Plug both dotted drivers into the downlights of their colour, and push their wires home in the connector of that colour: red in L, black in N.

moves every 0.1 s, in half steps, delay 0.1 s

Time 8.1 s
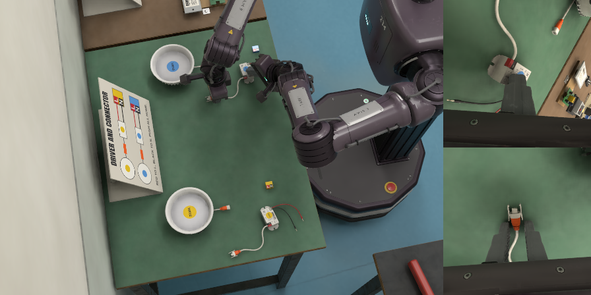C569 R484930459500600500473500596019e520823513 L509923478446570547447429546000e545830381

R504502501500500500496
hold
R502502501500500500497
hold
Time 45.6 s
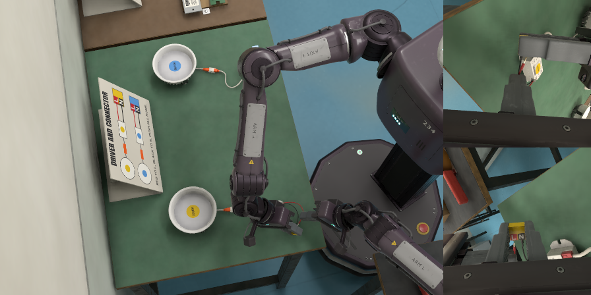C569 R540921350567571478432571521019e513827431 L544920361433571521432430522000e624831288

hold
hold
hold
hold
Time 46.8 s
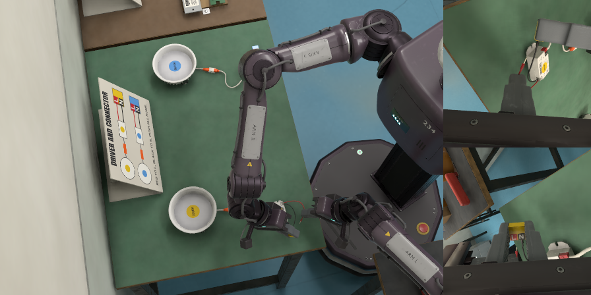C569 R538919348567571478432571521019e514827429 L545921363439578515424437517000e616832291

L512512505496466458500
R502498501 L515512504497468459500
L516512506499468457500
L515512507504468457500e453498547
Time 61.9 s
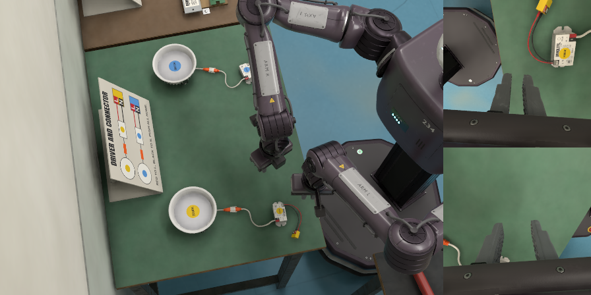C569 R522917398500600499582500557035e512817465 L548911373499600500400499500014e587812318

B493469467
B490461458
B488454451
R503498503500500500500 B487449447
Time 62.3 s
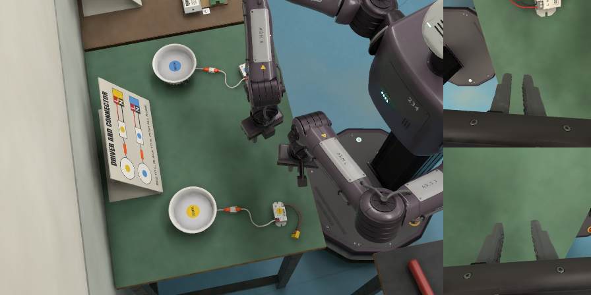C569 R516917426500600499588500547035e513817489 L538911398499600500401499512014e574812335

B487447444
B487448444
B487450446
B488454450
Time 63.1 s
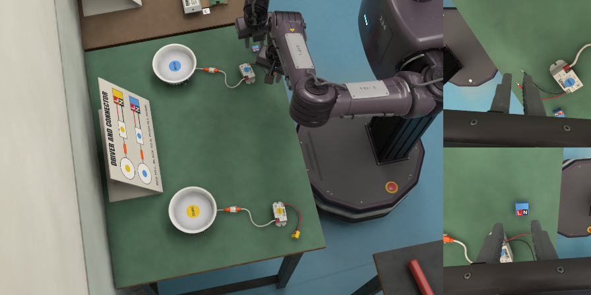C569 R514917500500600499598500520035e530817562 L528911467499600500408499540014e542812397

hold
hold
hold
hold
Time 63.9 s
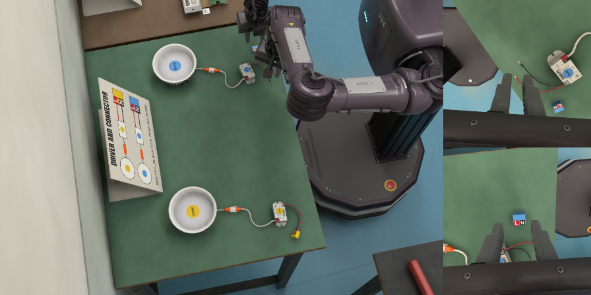C569 R514917502500600499598500518035e532817567 L528911469499600500409499541014e541812402

R504510495
R507524495
R508538494
R505544491
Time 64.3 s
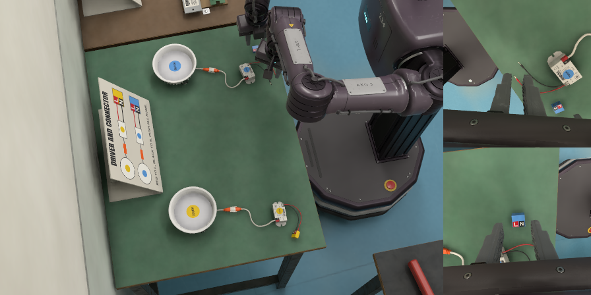C569 R515919501500600500598500518035e532819566 L528911468499600500409499541014e541812402

R505540494
R504532495
R504520498
R501512498502500501465 L503498500
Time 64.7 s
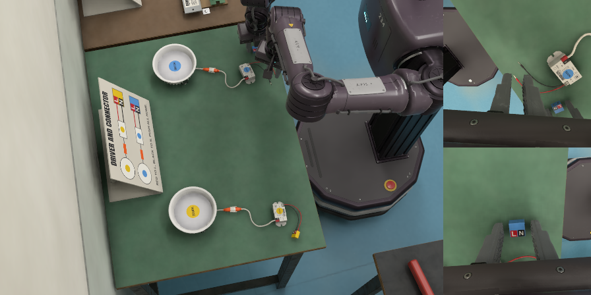C569 R515929500500600500598500518035e530824563 L527911469499600500409499541014e541812402

hold
hold
hold
hold
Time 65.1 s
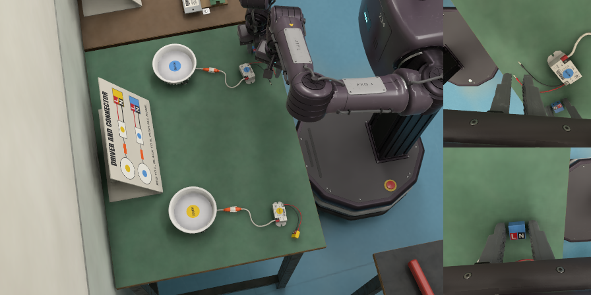C569 R515930500500600500598500518022e529824562 L528911469499600500409499541014e541812402

hold
hold
R501492498
R501482498
R503472500
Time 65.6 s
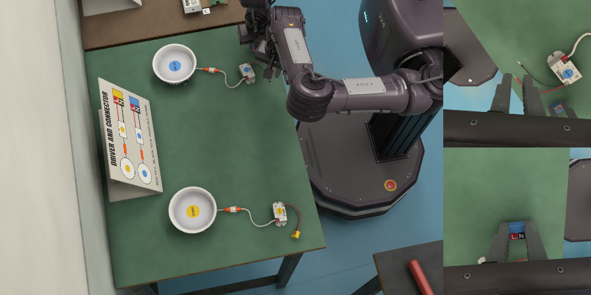C569 R515929500500600500598500518019e529824563 L527911469499600500409499541014e541812402

R503466497499496502500e503480500
R499470489498480509500
R498480480496464515500
R496490473492452519500
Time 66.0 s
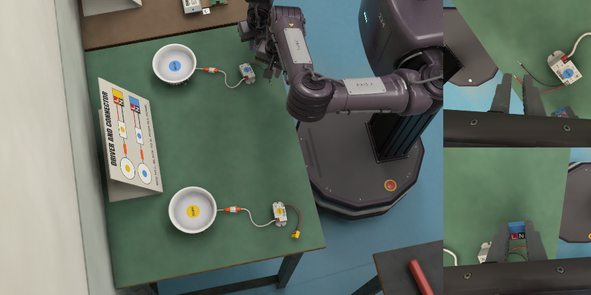C569 R515923499495600499596505529019e530820564 L528911469499600500409499541014e541812402

R491494470489444522500 L501500498500498500500
R491494470485440524500 L502502501500492500500
R493494468482440522500e526500537 L500506503500484500500
R494496469479440519500 L499510504500472500500
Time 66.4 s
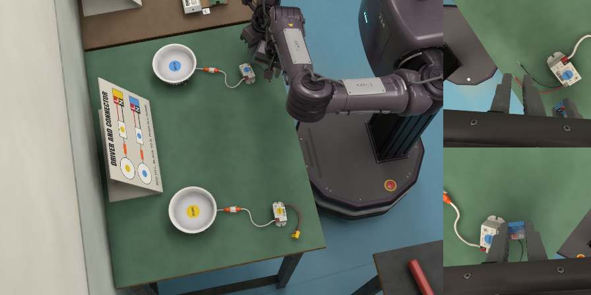C569 R513922493483598487576521561019e533820568 L527912469499600500408499539014e540813402

R493496468478440518500 L498512506500462500500
R494496466476438514500 L498514509500456500500
R493494468475438511500e526524529 L495516509500456500500
R493494468475440508500e514522517 L496516507500456500500
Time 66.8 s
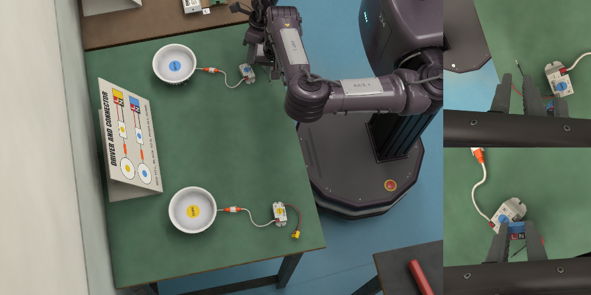C569 R511921486483591463538541583019e539822576 L527914471500600500401500513014e539817404

R493496468475438505500 L496514507500456500500
R491496467477436502500 L498514509502458501500e499502514
R491496467481436498500 L498516506502458501500e499496520
R494494466485436496500 L498518506500464500500
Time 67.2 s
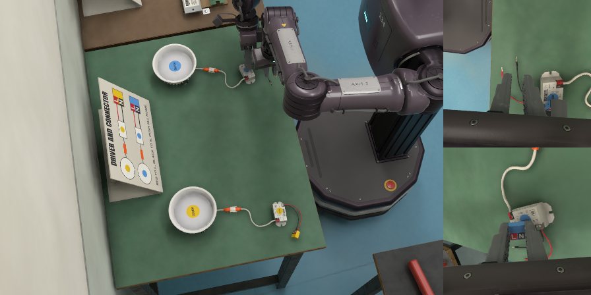C569 R508920478507581442491559580019e539826576 L525919473500600500403500475014e539820406

R494494466487436497500 L499522504500472500500
R492494465488436495500 L502522501500484500500
R494494466491438492500 L503518500
R496494473492450494500 L501510498
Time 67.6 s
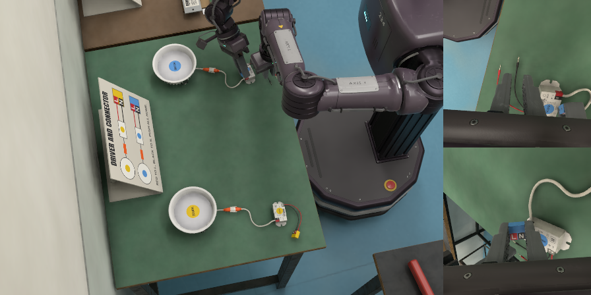C569 R507920472535575444461566564019e528824560 L525923474500600500409500458014e538823409

R498496480494464495500 L501502498502500501500
R500498490497482497500
L504498501
hold
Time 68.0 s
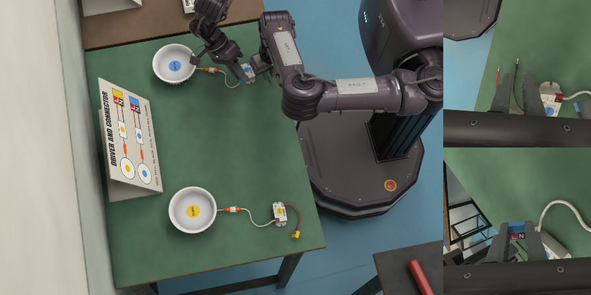C569 R505919467553571453447571547019e521823543 L524924474500600500409500458014e538824409

hold
R503498500 L503504497
L503512497
L503518497
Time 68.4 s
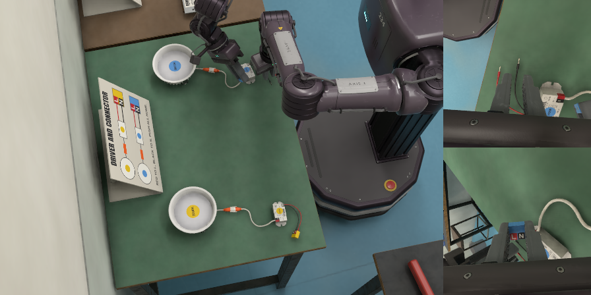C569 R505919468553571453448571547019e521823544 L525925474500600500409500458014e538824409

L503522500
L503520500
L503514500500500500486
hold
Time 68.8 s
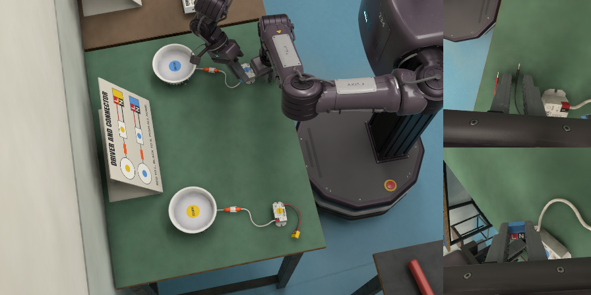C569 R505919468552571453448571547019e521823544 L525930474500600500409500458014e538827410

hold
hold
hold
hold
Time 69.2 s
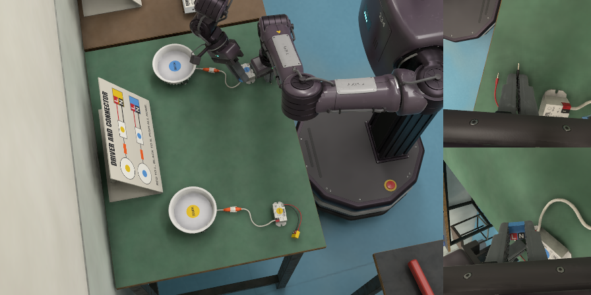C569 R505919468552571453448571547019e521823544 L525930474500600500409500458002e538828410

hold
L503494497
L501486498500502500500
L503480500498510506500
L503478500496520515500
R507498498 L502482501494532523500e501468521
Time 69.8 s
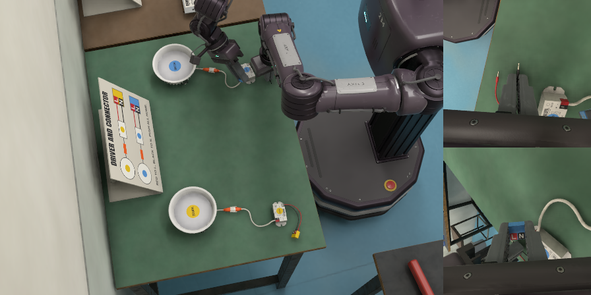C569 R505919468553571453448571547019e521823544 L525928474498600499408498461002e538826410

R511500499 L503488503493542528500
R517502498 L503492503495546532500
R521502497 L502492501497548532500
R528502494 L500490503500548531500
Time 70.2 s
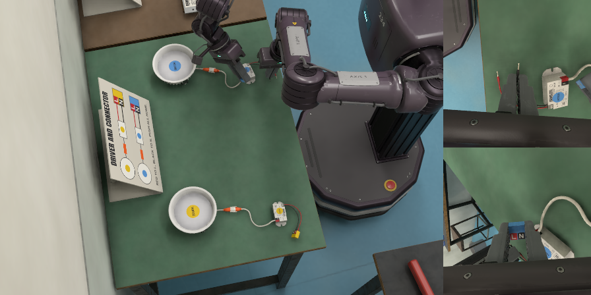C569 R507919468552571453448571547019e522823545 L525925475478597498403477490002e538819413

R532502495 L502492501503546531500
R534502497 L503492503507546532500e504480480
R533504498 L505490504510546532500e506476471
R528502497500498500500e500498503 L505492504513546529500e506476461
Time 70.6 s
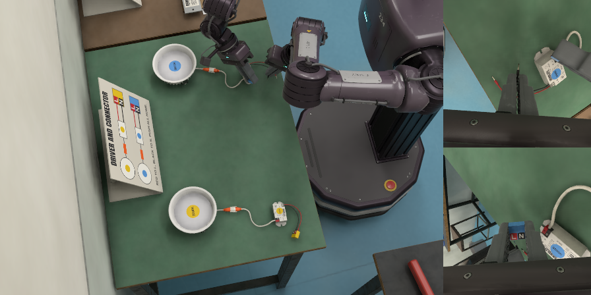C569 R513920467552571453448571548019e522824548 L525924476456589512414454524002e539815411

R523500498 L503492503514546527500
R514500496 L502492501517544524500e510490441
R510502498 L500492500516538521500e509506435
L497492497511524515500e508510450
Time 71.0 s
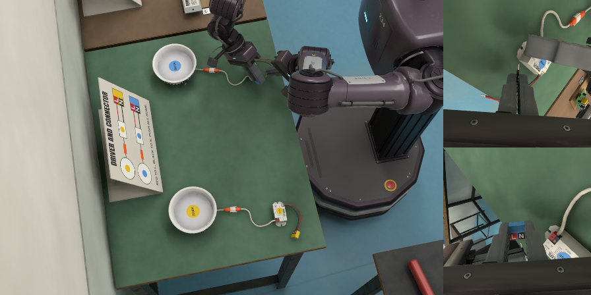C569 R518921467553571453447571547019e523824549 L525922477448578534435437543002e541810402

L497494495506510505500e506510471
L500498497
hold
hold
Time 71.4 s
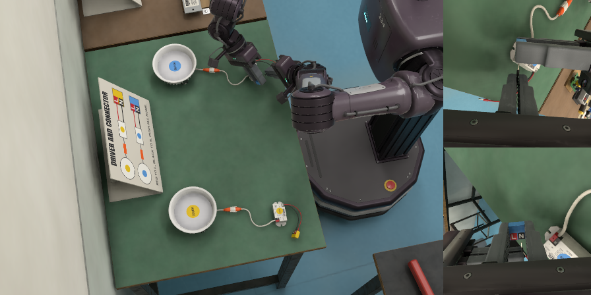C569 R518921467553571453447571547019e523824549 L524921476447571547447429547002e542812395

hold
R503498500 L501500498e502510488
R504498501 Le502516481
R506498502 L500498497e504516480
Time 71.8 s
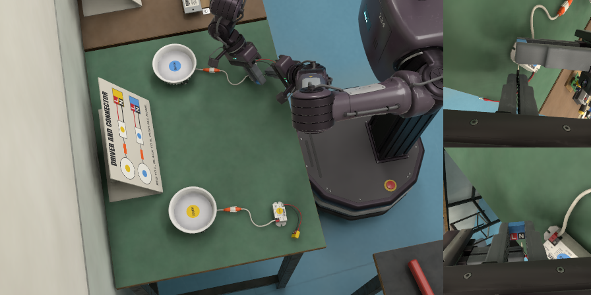C569 R518921467553571453447571547019e523824549 L524921476447571547447430547002e542813394

R506498502 L498498496e504514480
R506500505 L498500496e504514480
R506500505 L497498495502500501500e505512478
R509498505 L496500492e505510481
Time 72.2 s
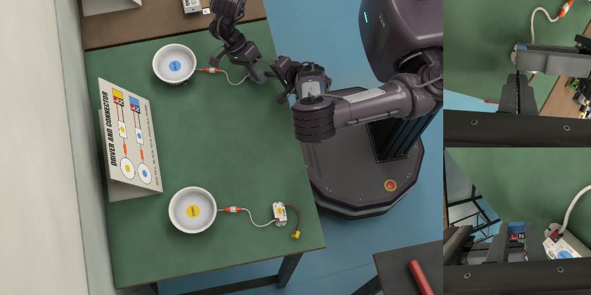C569 R519921467553571453447571547019e523823550 L524921475448571547447430547002e543816389

R511498506 L495500491e507514479
R511498509 L493500489e507514479
R511498509 L490500487e507512479
R512500510 L489502485e507510479
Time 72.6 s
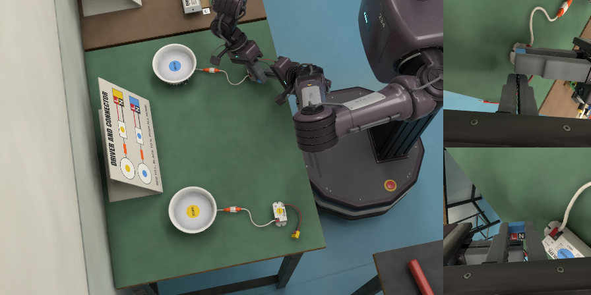C569 R520921468552571452447571547019e524824552 L523921475448570549447429547002e544819385

R515502513 L488502483e508516481
Re503512505 L489502485e505514481
R512500510 Le507514482
R511500509 L490502487e506516487
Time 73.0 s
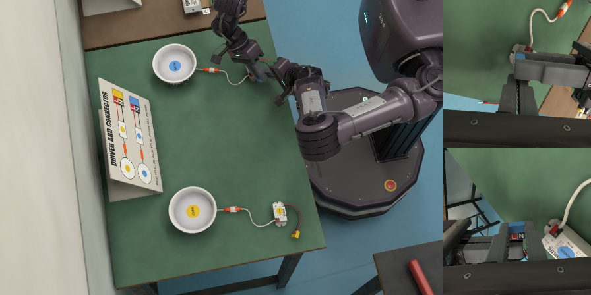C569 R520921469551571452446570547019e525824553 L523921475449570550447429547002e546821381

R511500506 L492502488e506518487
R506500502 L496502492e505520488
R504500498 L498500496e502518491
R500500497 L503502500e501518493
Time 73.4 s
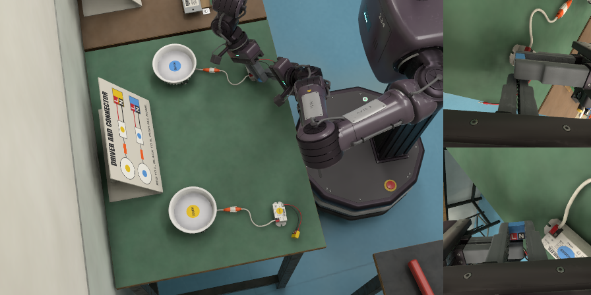C569 R520921469552571452447571547019e524825553 L523921475448570549447429547002e547825378

R498498496 L503500503e502516491
L505498504e504512495
R499496494
hold
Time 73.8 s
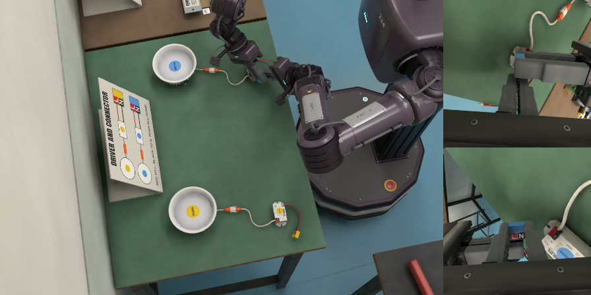C569 R520921468553571454447571547019e524825551 L523921475447571547447429547002e548828377

hold
hold
R501498498 L504498501e504504495
R503498500 L503498500500502500512e505508488
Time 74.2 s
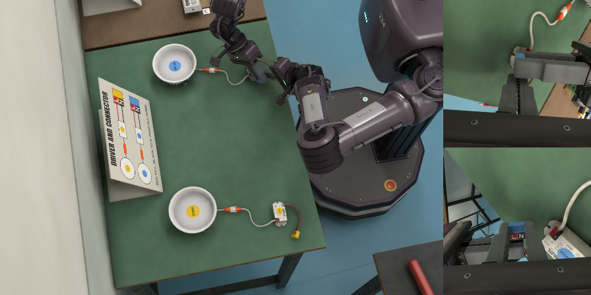C569 R520921468553571454447571547019e524825551 L523921475447571547447429547002e548829377

R503498500 Le504508493
hold
hold
hold
